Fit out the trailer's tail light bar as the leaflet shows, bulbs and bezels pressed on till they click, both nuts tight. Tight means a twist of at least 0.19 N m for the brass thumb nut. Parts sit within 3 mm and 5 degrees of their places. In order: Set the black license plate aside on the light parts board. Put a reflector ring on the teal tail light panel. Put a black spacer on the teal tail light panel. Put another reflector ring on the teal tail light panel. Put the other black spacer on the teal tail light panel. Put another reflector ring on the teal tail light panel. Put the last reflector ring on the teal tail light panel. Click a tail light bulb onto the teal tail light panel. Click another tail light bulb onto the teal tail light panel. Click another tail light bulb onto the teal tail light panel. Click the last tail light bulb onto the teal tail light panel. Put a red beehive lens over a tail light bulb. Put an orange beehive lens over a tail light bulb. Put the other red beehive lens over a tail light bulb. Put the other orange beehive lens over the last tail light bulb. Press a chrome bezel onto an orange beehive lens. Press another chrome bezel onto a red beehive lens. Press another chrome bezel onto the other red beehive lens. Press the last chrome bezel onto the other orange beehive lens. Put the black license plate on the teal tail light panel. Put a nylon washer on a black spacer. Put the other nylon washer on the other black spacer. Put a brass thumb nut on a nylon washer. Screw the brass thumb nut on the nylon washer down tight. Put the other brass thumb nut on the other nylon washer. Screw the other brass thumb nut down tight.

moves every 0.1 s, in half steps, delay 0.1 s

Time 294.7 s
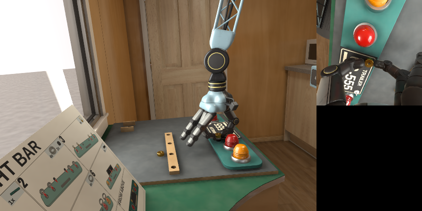C515 R549584440500600500404500471020t500477658i530625656m500520661r470624657e588406431

R497500500500504500500t500506494i500493506m500486490r500496504
R497502500500522500500t500512490i500493506m500477483r500492507
R499500501500542500500i500492506m500478485r500492507
R500496500500550500500t500516492i500492506m500477487r500492506
R500496500500546500500i500492506r500491506
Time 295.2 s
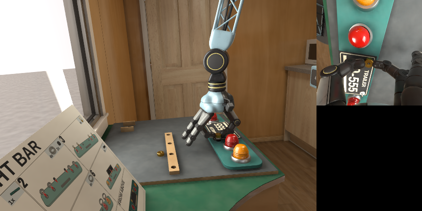C515 R549584440500600500400500491017t500478656i530616664m500517658r470617664e587406429

R500496500500530500500i500492505r500493505
Ri500492505r500492505
Ri500492505r500492505
Ri500492505
Ri500492504r500495503
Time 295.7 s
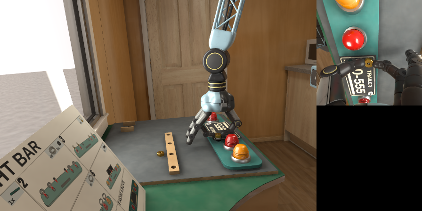C515 R549584440500600500400500508017t500478657i530605672m500518659r470605672e587406427

hold
R499498501500506500500i500496502r500497501
R499498501500526500500i500496502
R499498501500546500500r500498501
R500498500500554500500r500496502e499504470
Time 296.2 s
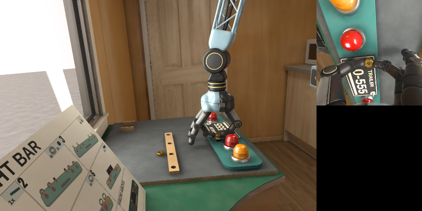C515 R549584440500600500402500519017t500477657i530596676m500518659r470600674e587406426

R500498500500550500500
R499498499500532500500
hold
hold
Rt500512494m500483491r500499500
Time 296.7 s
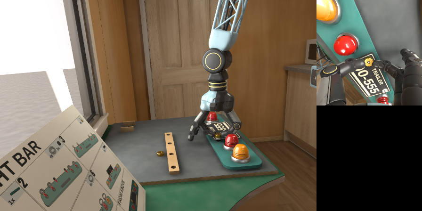C515 R549584441500600500411500545016t500478657i530595676m500517659r470595676e587407423

Rt500504498m500494497
Rt500499500m500499500r500501500
Rm500501500r500501500
hold
Rt500500499m500501499
Rt500498499m500502499
Rt500496500i500510495m500506500r500509495
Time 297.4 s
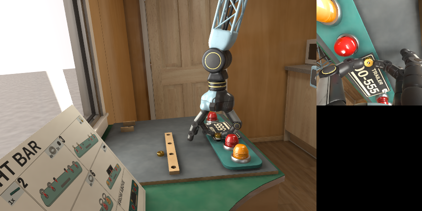C515 R549584441500600500411500545022t500474658i530595676m500519659r470596676e587407422

Rt500496500i500517491m500507501r500516491
Ri500517490m500504501r500520487
Rt500499500i500516489r500518487
Rt500502500i500514490r500512491
R500498500i500511491r500508493
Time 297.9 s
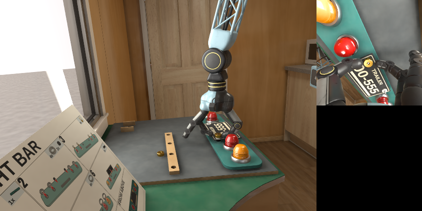C515 R549584440500600500411500545031t500471657i530615665m500525660r470618662e587407421

R500490500i500507494r500504496
R500482500500498500500
R493476498500488500500r500503497
R485474495500476500500t500498500m500501500r500503497
R470478492500464500500r500503497
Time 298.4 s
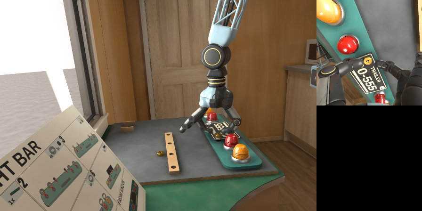C515 R548580440500600500408500540029t500473657i530624657m500525660r470619662e590405421

R458484491500454500500
R451490489500448500500m500501500r500503497
R445494489500444500500r500503497
R445496486500442500500r500504497
R444496488500442500500r500505496e481516507
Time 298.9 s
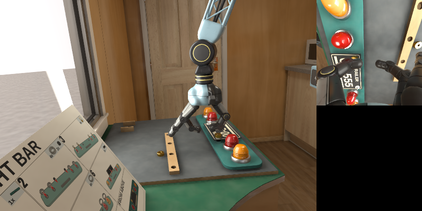C515 R536577437500600500400500495032t500471657i530624657m500526660r470616665e589405422

R444498488500444500500e480516508
R445498486500444500500r500505496
R445500486500444500500r500505496
R445500489499444501500
R444500488500442503500
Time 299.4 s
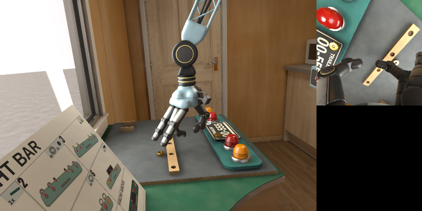C515 R521576434501600500416501445032t500471657i530624657m500526660r470623658e584409425

R445500489501442501500r500502498
R445498486500444500500
R445500486499444501500
R444500488499444501500
R446500488500446500500
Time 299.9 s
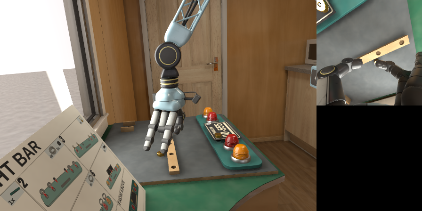C515 R506576430500600500456500410032t500471657i530624657m500526660r470623659e578415431

R449500488501460501500
R454500489500478503500
R472506494499492501500
R487512498
R497512500
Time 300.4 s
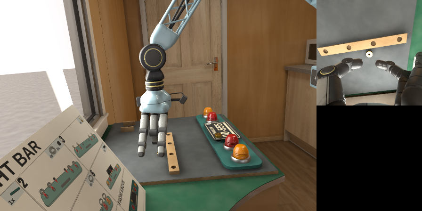C515 R495577428501600500480500402032t500471657i530624657m500526660r470623659e572421435

hold
R503500500
hold
hold
hold
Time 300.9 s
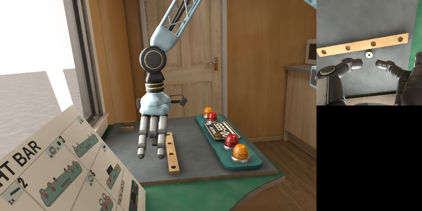C515 R495578428500600500480500402032t500471657i530624657m500526660r470623659e571422435

R500510500500498500500
R501524499500496500500
R501540499500496500500e482522493
R500546500
R500544500
R500534500t500502500m500498500r500502498
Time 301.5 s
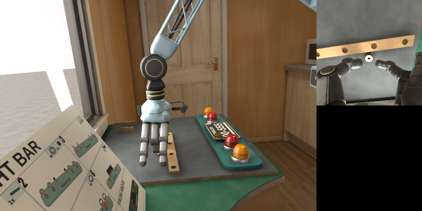C515 R495586427500600500482500402032t500471657i530624657m500526660r470623659e568426434

R500524500t500505500m500495500
R500514500
Rm500495500
Rt500503501m500495501
hold
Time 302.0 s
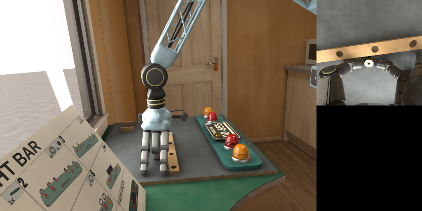C515 R495591427500600500482500402023t500475657i530624657m500521660r470622660e565430434

Rt500498500m500499500
Rt500500499i500498502m500497498r500502498
Rt500502498i500493506m500495497r500497502
Rr500493506
R500500500t500503499i500492506m500495498r500492506
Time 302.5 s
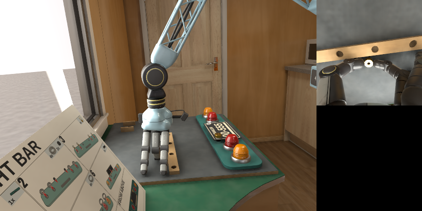C515 R495591427500600500482500402021t500475657i530622659m500519659r470620661e565430434

Ri500492506r500492506
Rt500504499i500492506r500492506
Ri500492505m500495499r500492506
R501496504i500492505
R501488504i500492505
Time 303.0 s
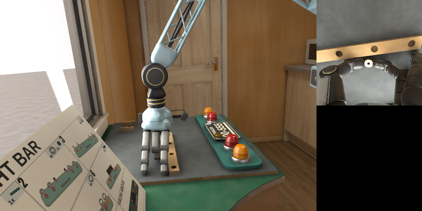C515 R495591427500600499483498402020t500476657i530615665m500519659r470615665e565429435

R503472503504502499500t500504499i500492505m500494498
R507458504503508500500i500492505r500497502
R522448520503518500500i500492505m500494497
R542448540501526499500i500492504
R561458555499532499500i500491504
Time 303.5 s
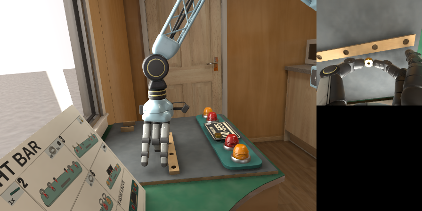C515 R498581430500600500474500404019t500476658i530602673m500519660r470608670e573420435

R574472568500536500500
R579482574500538500500r500499501
R581488572500536497500
R581494575500536497500
R581498575500536500500
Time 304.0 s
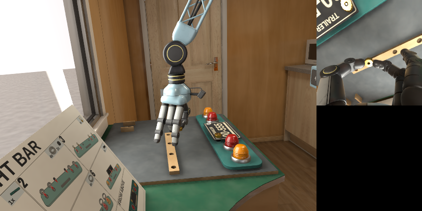C515 R516576446500600500447500415019t500476658i530595676m500519660r470608671e582411440

R582500574500538500500
R582500574500538497500e529480522
R581500572500536497500e528482523
R578500572501534499500e528482529
R567500561500526500500e525486529
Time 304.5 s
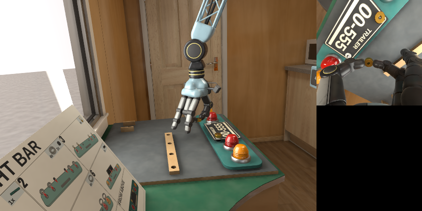C515 R537575466500600500421500438019t500476658i530595676m500519660r470606672e591405447

R550502546500514500500
R526506525501506499500
R511512509
R501510501
hold
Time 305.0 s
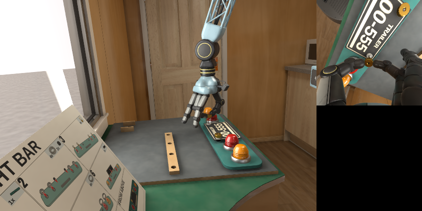C515 R549577476500600500414500449019t500476658i530595676m500519660r470606672e595403453

R500500500
hold
hold
hold
hold
